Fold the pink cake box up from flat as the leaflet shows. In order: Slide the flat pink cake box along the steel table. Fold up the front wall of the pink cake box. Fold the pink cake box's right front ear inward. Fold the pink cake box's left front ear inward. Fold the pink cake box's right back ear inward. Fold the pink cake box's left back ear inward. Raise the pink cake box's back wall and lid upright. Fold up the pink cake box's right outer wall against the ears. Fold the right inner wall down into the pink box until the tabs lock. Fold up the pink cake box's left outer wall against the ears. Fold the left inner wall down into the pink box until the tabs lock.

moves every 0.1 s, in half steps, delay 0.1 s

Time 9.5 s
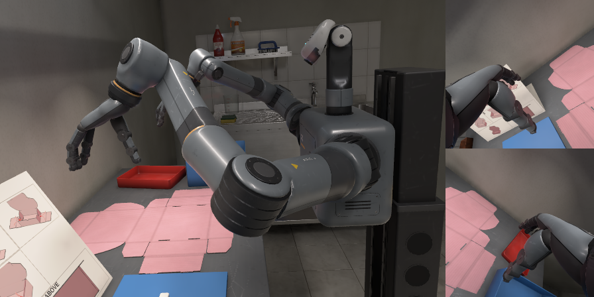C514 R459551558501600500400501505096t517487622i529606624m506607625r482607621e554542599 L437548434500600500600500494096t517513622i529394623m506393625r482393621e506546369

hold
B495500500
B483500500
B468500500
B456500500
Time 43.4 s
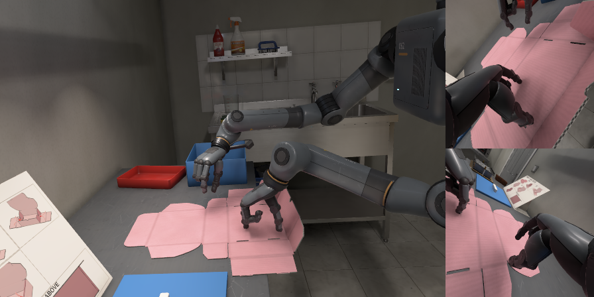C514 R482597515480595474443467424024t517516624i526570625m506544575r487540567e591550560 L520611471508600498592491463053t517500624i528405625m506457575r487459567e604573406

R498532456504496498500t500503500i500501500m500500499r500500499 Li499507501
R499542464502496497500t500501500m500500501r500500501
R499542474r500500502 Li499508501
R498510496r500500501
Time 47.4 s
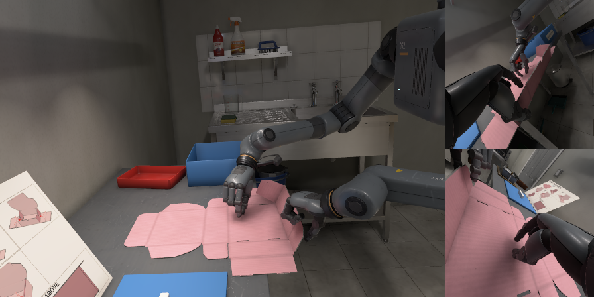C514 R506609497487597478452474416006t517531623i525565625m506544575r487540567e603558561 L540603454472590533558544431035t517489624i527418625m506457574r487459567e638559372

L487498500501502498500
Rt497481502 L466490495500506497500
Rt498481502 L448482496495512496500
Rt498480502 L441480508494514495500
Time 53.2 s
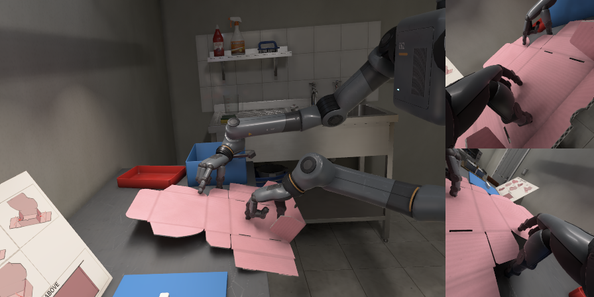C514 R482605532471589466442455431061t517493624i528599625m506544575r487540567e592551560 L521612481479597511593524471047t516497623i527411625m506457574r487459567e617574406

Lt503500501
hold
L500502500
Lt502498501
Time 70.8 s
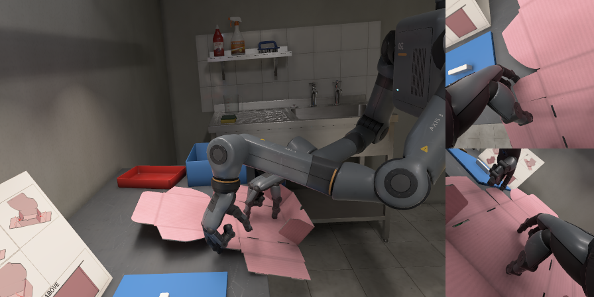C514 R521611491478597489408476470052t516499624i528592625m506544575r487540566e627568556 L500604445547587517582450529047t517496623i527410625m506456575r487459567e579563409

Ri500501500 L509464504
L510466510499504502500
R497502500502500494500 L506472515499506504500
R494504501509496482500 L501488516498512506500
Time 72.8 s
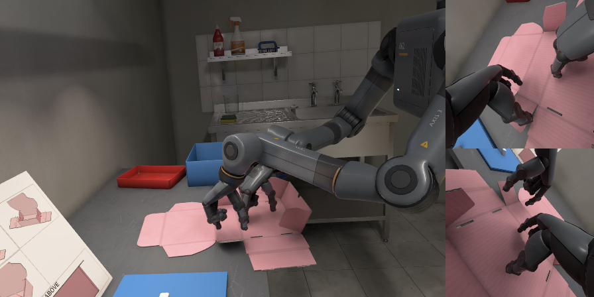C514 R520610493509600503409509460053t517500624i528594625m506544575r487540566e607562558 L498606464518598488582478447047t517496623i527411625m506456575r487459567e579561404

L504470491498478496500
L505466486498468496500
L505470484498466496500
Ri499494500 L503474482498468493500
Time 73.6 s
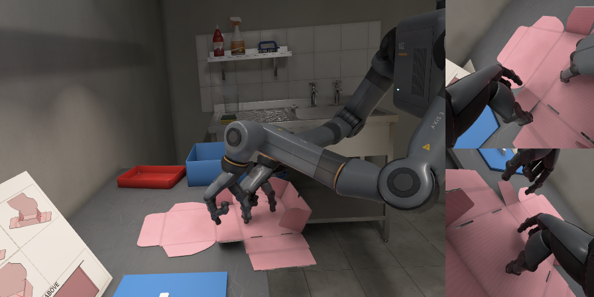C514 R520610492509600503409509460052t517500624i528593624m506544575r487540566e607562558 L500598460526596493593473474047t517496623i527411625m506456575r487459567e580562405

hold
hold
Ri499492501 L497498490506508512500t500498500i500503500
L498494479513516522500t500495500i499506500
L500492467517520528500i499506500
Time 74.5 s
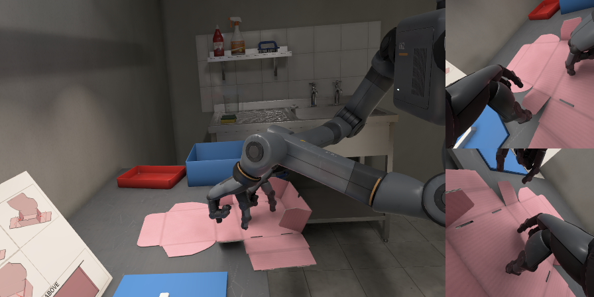C514 R520610492509600503409509460052t517500624i528593625m506544575r487540566e607562558 L499596451499600506589504454037t517490623i527419625m506456575r487459567e593565392

R509530504 L488518473517520528500i500504500
Ri499492500 L486526482515520526500t500492500i499510499m500500498r500500498
L487530488515520526500t500501500i500501500m500500501r500501500
Ri499491500 L492534494517520528500t499500500i501497500m500500501
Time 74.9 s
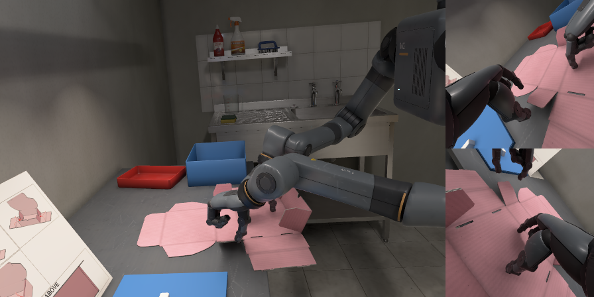C514 R520610492508600502409508460052t517500624i528593625m506544575r487540566e608562558 L496600446480596519577527442029t517486623i526426624m506456574r487459566e601565383

L496536499518520526500t500502500m500500501r500500501
L496530499511514518500
L494520501506508512500
Ri499490501 L493512512
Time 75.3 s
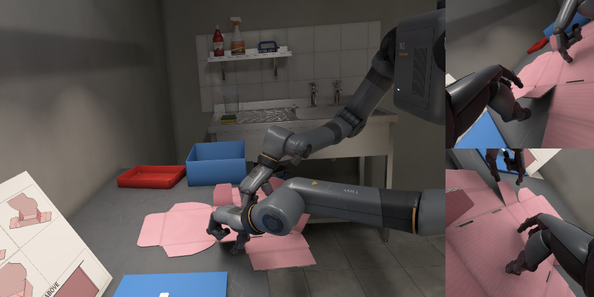C514 R520610492508600502409508460052t517500624i528593625m506544575r487540566e608562558 L495606446468589532563545437033t517487623i527421624m506456575r487460567e602561376

L492506521
L492500527503500500500
L493498522502500501500
L493494520498502499500
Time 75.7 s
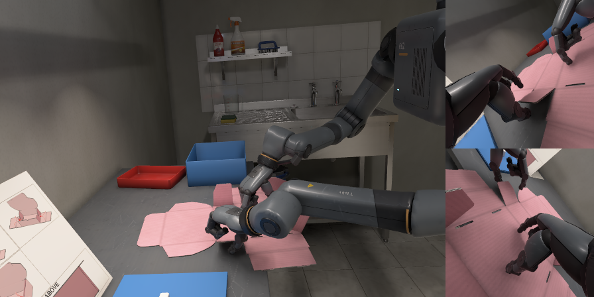C514 R520610492508600502409508460052t517500624i528593625m506544575r487540566e608562558 L494607451466588534562548437033t517487623i527421624m506456575r487460567e600562378

L494488521496504495500
L494478528493508492500
L496468539489512492500
L495466546489512492500
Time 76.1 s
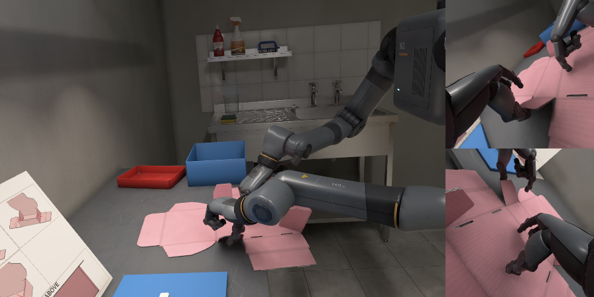C514 R520610492508600502409508460052t517500624i528593625m506544575r487540566e608562558 L493603456471590532560543433033t517488623i527421624m506456575r487460567e597562380

Ri499489501 L494470551490512493500
L494480555492512491500
L492490557492512491500
Ri499489502 L494502555492512494500
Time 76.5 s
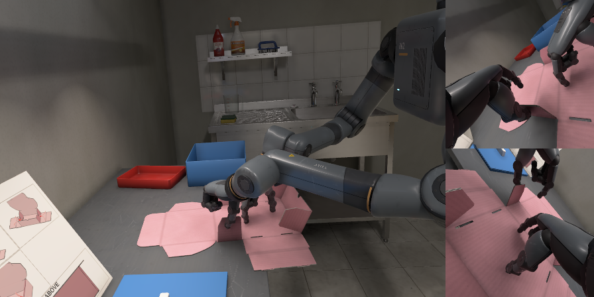C514 R520610492508600502409508460052t517500624i528593625m506544575r487540566e608562558 L493598467480594527556534424034t517488623i527421624m506456575r487460567e588560385

L495510556495510496500
L496522552497510498500
L497530548497510498500
L496540539497510498500
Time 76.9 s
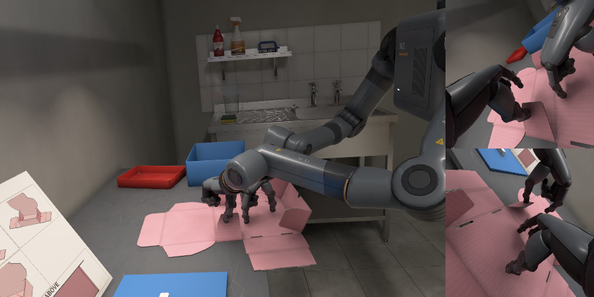C514 R520610492508600502409508460052t517500624i528593626m506544575r487540566e608562558 L492601479484596525550529419034t517488623i527420624m506456575r487460567e580559392

Ri499489500 L496544529497510498500
L498530516
Lt500498500
L498504499500500500500
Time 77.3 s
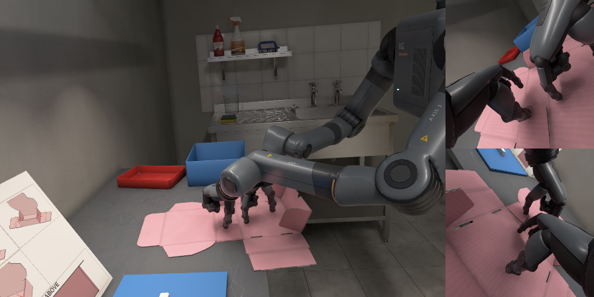C514 R520610492508600502409508460052t517500624i528592625m506544575r487540566e608562558 L492607484487596524546527416034t517488623i527420624m506456575r487460567e576558398

hold
L497502500500502500500t500496500i500502500
L501494496495508496500t500495500i499504500
L503484490491516496500
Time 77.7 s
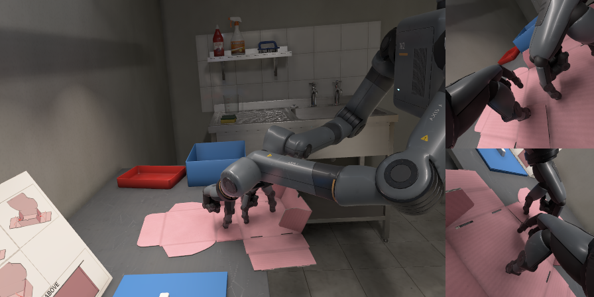C514 R520610492508600502409508460052t517500624i528593625m506544575r487540566e608562558 L492607484488596523545526415031t517485623i526421625m506456575r487460567e576558398

L502480484488520496500t500496500i499504500
L503482482488520493500t500497500i500504500
L502484481488520493500t500497500i500504500
L502486477486520495500t500497500i500504500
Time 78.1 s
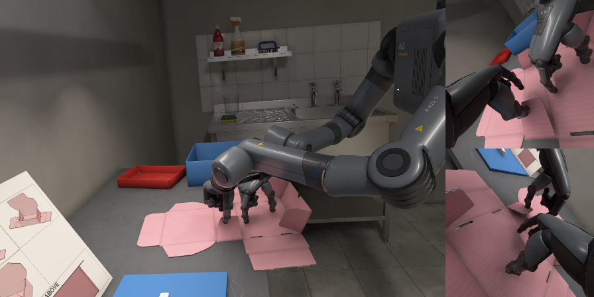C514 R520610492508600502409508460052t517500624i528592625m506544575r487540566e608562558 L494603480494599516533517407023t517481623i526426625m506456575r487460567e571553395

L503486472490520497500t500496500i500504500
L504488471494520498500
L503492470494514498500t500496500i500503500
L500496473t500496500i500503500
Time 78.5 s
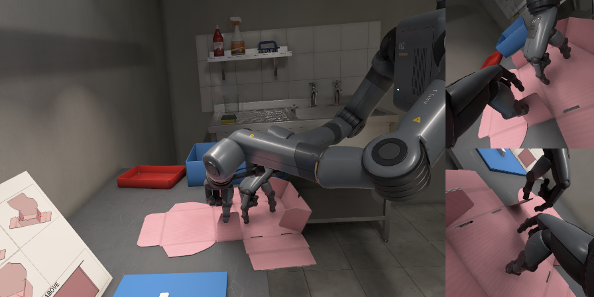C514 R520610492508600502409508460052t517500624i528592625m506544575r487540566e608562558 L495600473498600509519510402017t517477623i526431624m506456575r487460567e568548393

L499500474497500498500t500496500i500503500
L500502473495498496500t500496500i500503500
L500502473496500499500t500496500i500503500
L499504474496500499500t500496500i500503500
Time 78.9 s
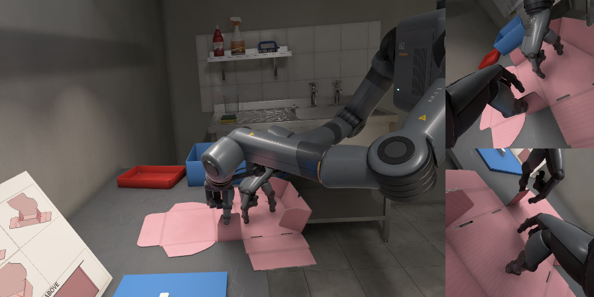C514 R520610492508600502409508460052t517500624i528592625m506544575r487540566e608562558 L496600467499600506518506402011t517472624i525434625m506456575r487460567e568547389

L498504483t500496500i500504500
L496502492t500496500
L496502495t500496500i500504500
L496502495t500496500i500504500
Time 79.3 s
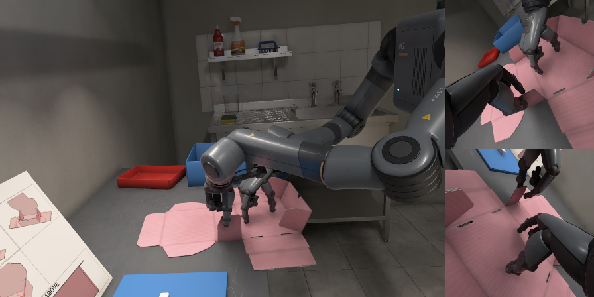C514 R520610492508600502409508460052t517500624i528592625m506544575r487540566e608562558 L496600464499600505518505402004t517468624i525438625m506456575r487460567e569547387

Lt500496500i500504500
Ri499488501 Lt500496500i500504500
L497502500t500496500i500504500
Lt500496500i500504500
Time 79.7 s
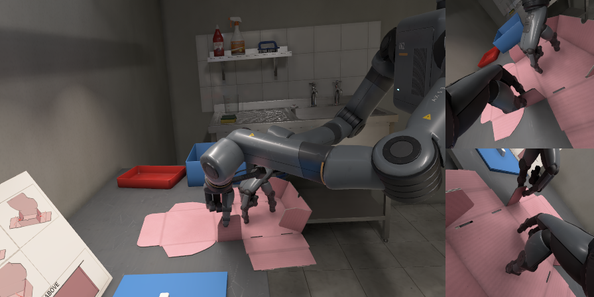C514 R520610492508600502409508460052t517500624i528592625m506544575r487540566e608562558 L496600463499600505518505402000t517463624i524443625m506456575r487460567e569546387

Lt500495500i500504500
Lt499500500
Lt501491497i499509497m500500499r500500499
Lt502482492i498517491m500500497r500500497
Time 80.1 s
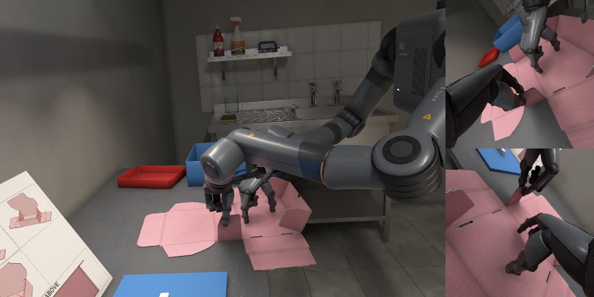C514 R520610492508600502409508460052t517500624i528592625m506544575r487540566e608562558 L496600463499600505518505402000t517462624i524445625m506456575r487460567e569546387

L497504500t504474488i498523487
L496504502m500500497r500500497
Li498524487m500500497r500500497
L497502500m500500497r500500497
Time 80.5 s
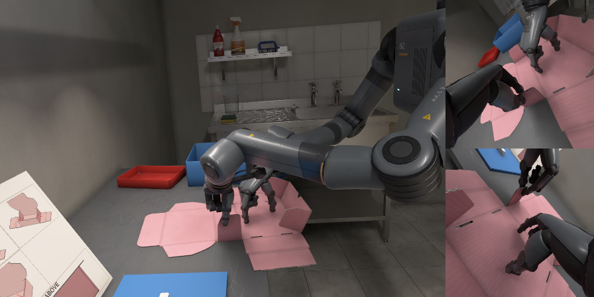C514 R520610492508600502409508460052t517500624i528593625m506544575r487540566e608562558 L496600464499600505519505402000t517459623i524447624m506456572r487460563e569547387

Lm500500497r500500497
hold
R505526504 L493502500500502500500m500500497r500499497
R496520502504502491500 L486502502500504500500
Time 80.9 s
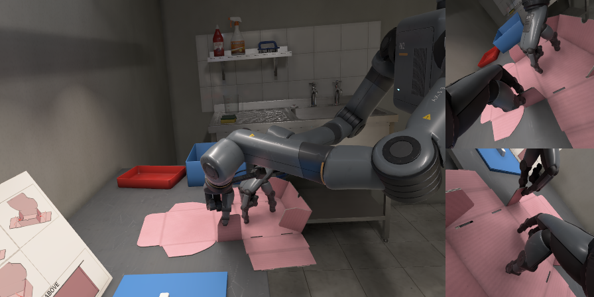C514 R520610492508600502409508460052t517500624i528592625m506544575r487540566e608562558 L496600463499600505519505402000t516459623i524447624m506456568r487460560e569547387

R487518500504506491500 L478502503500506500500
R483518500504508491500 L470502503500508500500m500500497r500499498
R482520501505508494500i499493500 L466502505500508500500
R483520502505510494500i500496500 L464502505500510500500
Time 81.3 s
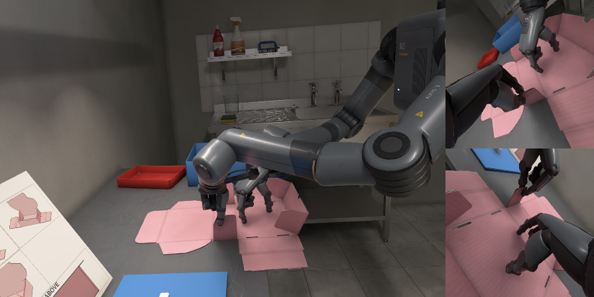C514 R516610491510600502407510464048t517500624i527586626m506544575r487540566e605562556 L492601464500600505514505401000t517459623i524447624m506456565r487458557e566545390

R484520501505510494500i500499500 L466500505500510500500
R486520502504508495500i500501500 L468500503499508502500
R489520502504508495500i500503500 L472500504499508502500
R492520501i500504500 L480500503500506500500
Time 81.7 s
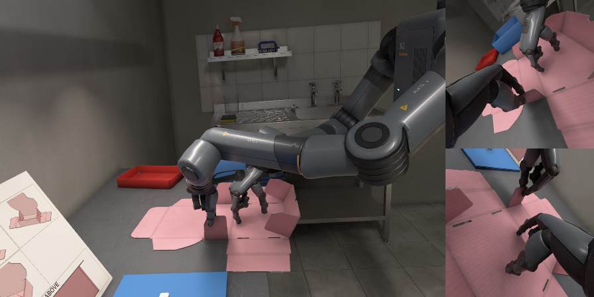C514 R512610491510600502405510469048t517500624i527584625m506544575r487540566e602562553 L486601465500600505508505400000t516459623i524447624m506456564r487458557e561542397

R498520503502504494500i501506500 L488500503500504500500
R505520506i501508500
R508520506i501509500 L497500500
Ri501509500
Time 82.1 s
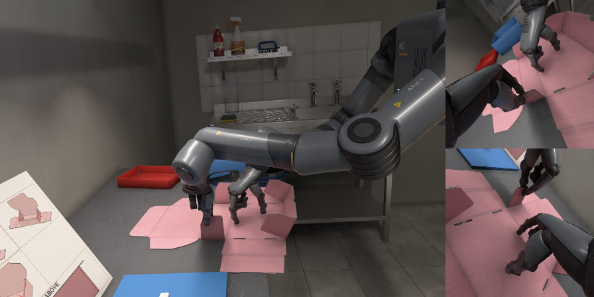C514 R512610491510599501405510471049t517500624i527587625m506544575r487540566e602562552 L484601465500600505506505400000t516459623i524447624m506456564r487458557e559541400

Ri501508500
Ri501508500
Ri501509499
hold
Ri501510498
L495502496
Ri501511498
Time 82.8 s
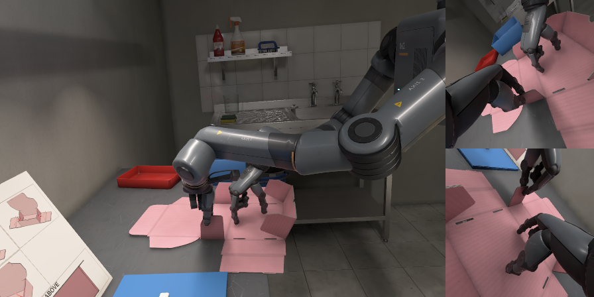C514 R512610491510599501405510471050t517500624i527589625m506544575r487540566e602562552 L484600465500600505506505400000t516459623i524447624m506456564r487458557e559541399

hold
Ri501510499
Ri501510499
R499516504t500503500i500501500
R498502503t500509500i499492500
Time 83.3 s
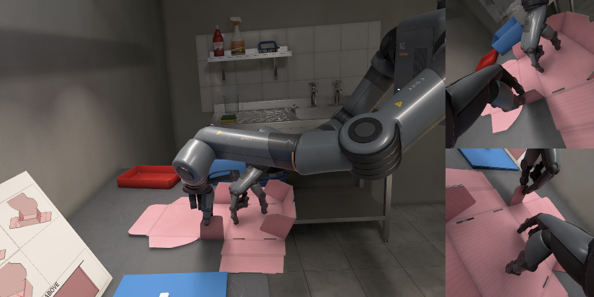C514 R513610491510599501405510471051t517500624i528591625m506544575r487540566e602562552 L484600465500600505506505400000t516459623i524447624m506456564r487458557e559541399

R498486503504500495500t500512500i499488500
R498480506501490506500t500512500i499487500
R501480508497480518500t500511500i499488500
R503486512494478521500t500510500i499488500
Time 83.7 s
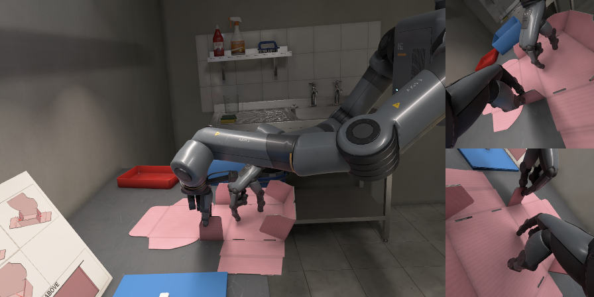C514 R512607491510600503406510468036t517511624i527581625m506544575r487540566e602561554 L483601465500600505506505400000t516459623i524447624m506456564r487458557e559541399

R502490511493478522500t500508500i500493500 Lt506476489m500499499r500499500
R498498509493476522500t500507500i500495500
R498504506494476521500t500501499i500495499
R498508503494476521500t501511497i499483496m500500498r500500498
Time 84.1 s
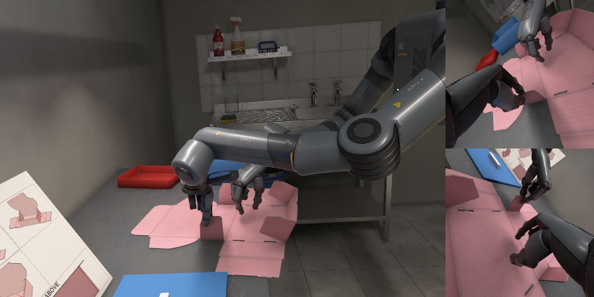C514 R512605493493600498413493452020t517521624i526571625m506544575r487540566e608560561 L484601465500600505506505400000t516459623i524447624m506455563r486457556e559541399

R497508500494476521500t500501500i500499500m500499500r500500501 L500500500
R498510499493476522500t500509499i499494499m500500499r500500499
R498510499493476522500t499497501i501509502m500500501r500500501
R501508498494476521500
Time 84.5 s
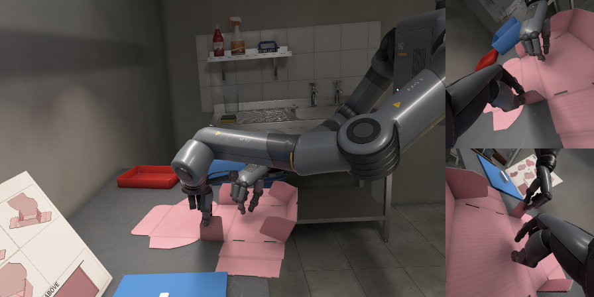C514 R511607493478597491425477438011t517526623i525564624m506544574r487540566e611559566 L484601465500600505506505400000t516459623i524447624m506455563r486457556e559541399

R501506498494478521500t500495501
R503508502496486512500
R505512504
R505514504
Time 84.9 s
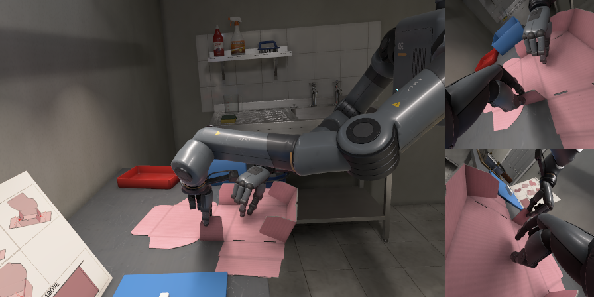C514 R511608493467593483439465429016t517524623i526569625m506544575r487540566e612555570 L484601465500600505506505400000t516459623i524447624m506455563r486457556e559541399

R505516504
R503516502
hold
Rt500495501
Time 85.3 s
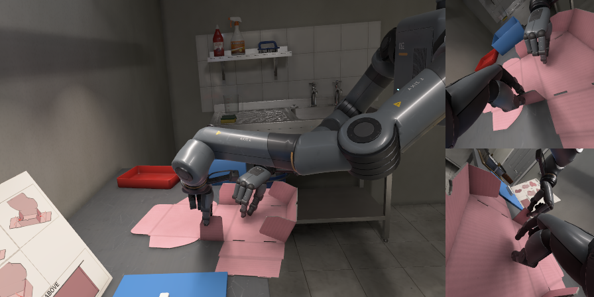C514 R511609494466593483440465428013t516527623i526569625m506544575r487540567e612555571 L484600465500600505506505400000t516459623i524447624m506455563r486457556e559541399

hold
R498514499500500500500t501494502 L498502499500500500500
R492514501500494500500t501493502 L500502497500496500500t507476489
R484514508500490500500t501493502 L499500494500490500500
R479516512498486499500t500493501 L499502492500486500500
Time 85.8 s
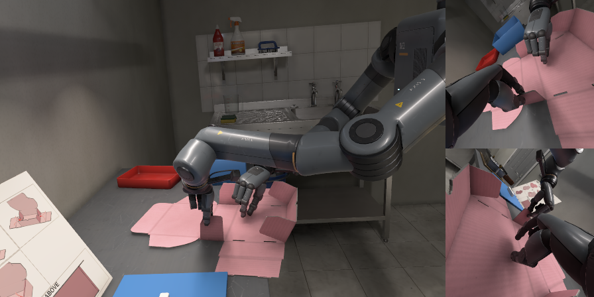C514 R511609494467593482442465427015t518526623i526569625m506544575r487540567e610554572 L484600465499600505508505400000t516459623i524447624m506455563r486457556e560541399

R477516510498482499500 L499504492500484500500
R480516510501484498500t497492501 L499504494500486500500
R484516511501490498500t496491501 L498504496498488499500
R494514508 L500504497
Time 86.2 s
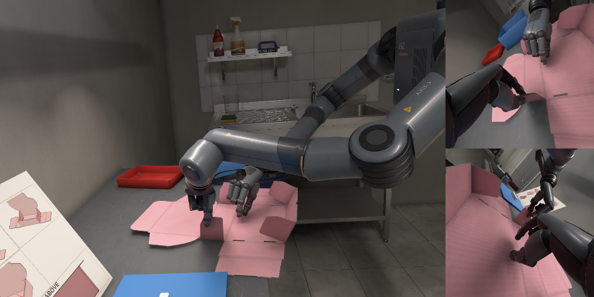C514 R507609495470593478450465421014t520526623i526569625m506544575r487540567e599541576 L484600463498600505519505402000t516458623i524447624m506455563r486457556e563543395

R501514506502498501500t495490501
R503514502t495489501
Rt495489502
Rt495488502
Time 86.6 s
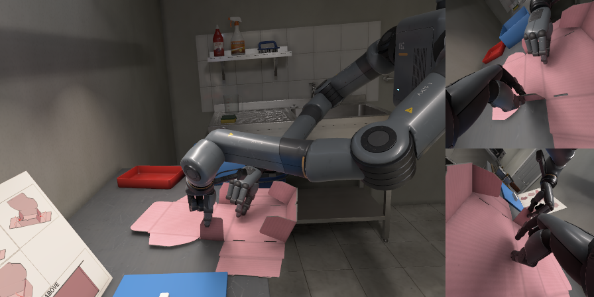C514 R507609496469592478452465420014t518526623i526569625m506544575r487540567e596539577 L484600463499600505521505402000t516458623i524448624m506455563r486457556e563543394

Rt496488502
Rt496487501
R502508504
R503500502t497487501 L499502502500500500500
R502490501 L499502502500494500500e502498491
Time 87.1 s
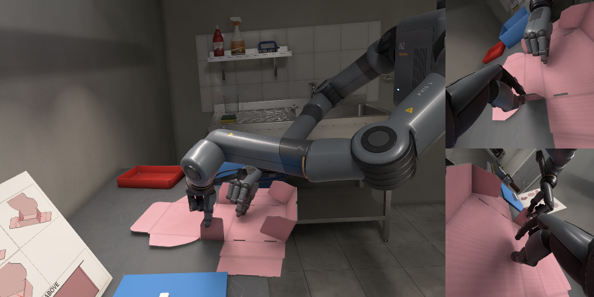C514 R507609496469593478452465420016t515524624i526569625m506544575r487540567e597539577 L484600463499600505521505402000t516459623i524448624m506455563r486457556e563543394

R502482501 L500500497500488500500
R502484497500502500500t501499499 L501498496500486500500t508476489
R502494494500504500500t503507499 L502500497500484500500
R503500492498504499500t503509499 L502500497499484502500
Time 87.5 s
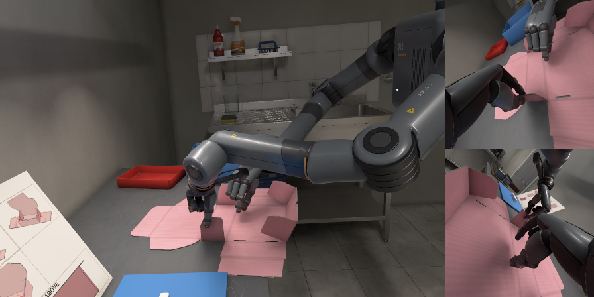C514 R507606496469593478451465420026t513514625i526569625m506544575r487540567e598539578 L484601463499600505528505404000t516459623i524448624m506455563r486457556e564544392

R502500494500504500500t502508499 L502500497499486502500
R502500494500506500500 L501500498500488500500
R504500495500506500500 L501500498500492500500
R502500494500504500500
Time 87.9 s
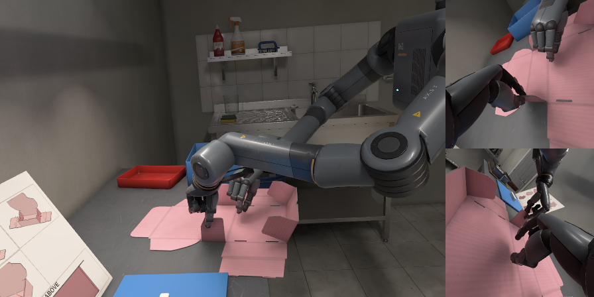C514 R508606494469593479448465422017t516523623i526569625m506544575r487540567e601543576 L485601462498600504539505408000t515458623i524448624m506455563r486457556e566545390

R502500494500504500500
hold
hold
Lt509476489
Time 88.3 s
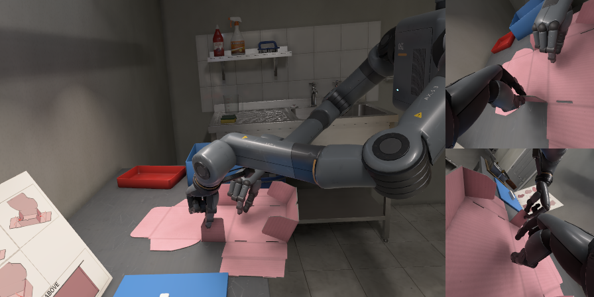C514 R508606493468593480446465423017t516523623i526569625m506544575r487540567e603546575 L485601462498600504540505409000t515458623i524448624m506455563r486457556e567546389

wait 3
R501498498
L503498500
hold
hold
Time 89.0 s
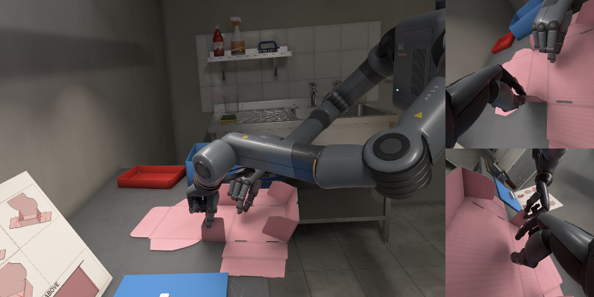C514 R508606493468593480446465423017t516523623i526569625m506544575r487540567e603547575 L485600462498600504540505409000t515458623i524448624m506455563r486457556e567546389

hold
R502500497507504490500 Lt510476489
R502502494516506479500
R499502492518508476500
R499504492518508476500
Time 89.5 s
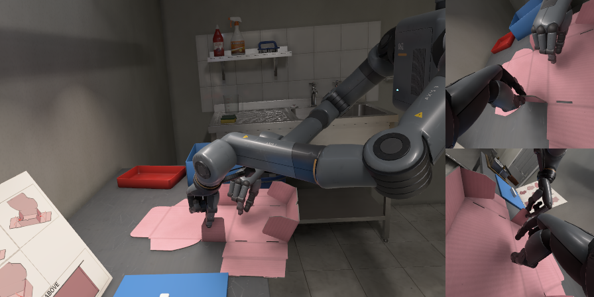C514 R509606493475596486442473423017t516523623i526569625m506544575r487540567e601546574 L485600462498600504540505409000t516459623i524448624m506455563r486457556e567546389

R499504492518508473500
R498504493518508473500
R500504493516508475500
R500504493518508476500
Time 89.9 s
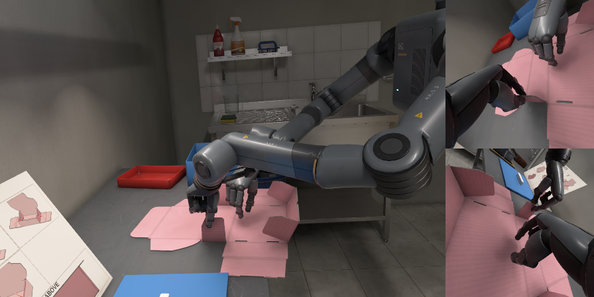C514 R509607492494600500434496425017t516523623i526569625m506544575r487540567e593544569 L485600462498600504540505409000t516459623i524448624m506455563r486457556e567546389

R499504492518506476500
R500506493517506478500
R501512496511504486500
R498516499
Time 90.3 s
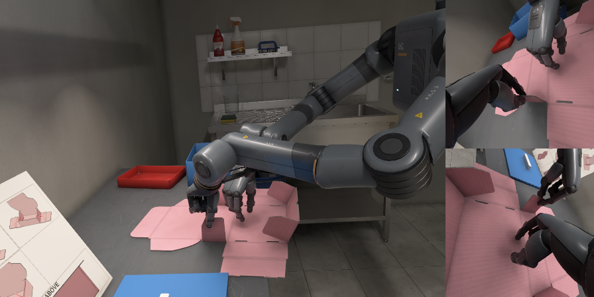C514 R510609491512598513432518429017t516523623i526569625m506544575r487540567e584542563 L485600462498600504540505409000t516459623i524448624m506455563r486457556e567546389

R495510506
R490506513e496492502
R485506516
R484506515i500502501
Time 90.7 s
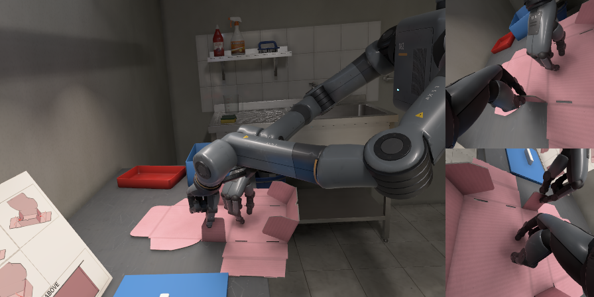C514 R509610491514598515432520430016t516523623i525568624m506544575r487540567e583541561 L485600462498600504540505409000t516459623i524448624m506455563r486457556e567546389

R489506512
R493506510i500503501
R498506506i500504501
R502506501 Lt511476489
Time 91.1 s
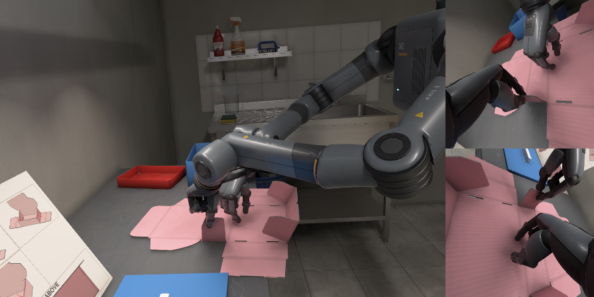C514 R506610493514598514432520430015t517524623i525567624m506544575r487540567e582540561 L485600462498600504540505409000t516459623i524448624m506455563r486457556e567546389

Ri500505501
hold
Ri500506501
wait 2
R496506505i500507501
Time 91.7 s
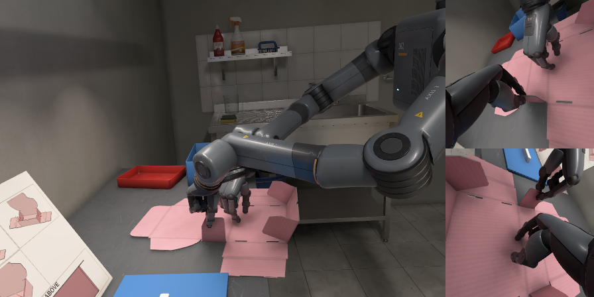C514 R506610493514598515431520430015t517524623i525567625m506544575r487540567e582540561 L485600462498600504540505408000t516459623i524448624m506455563r486457556e567546389

R490506510
R485506514
R485506514i500507501
R487506510
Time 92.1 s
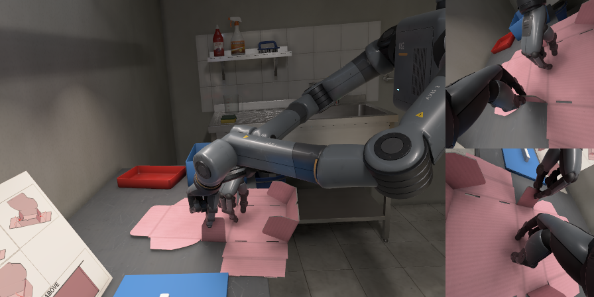C514 R505610495514598514432520430016t517524623i526569625m506544575r487540567e581540561 L485600462498600504540505408000t516459623i524448624m506455563r486457556e567546389

R491508508
R496508505
hold
R500508503
Ri500505502
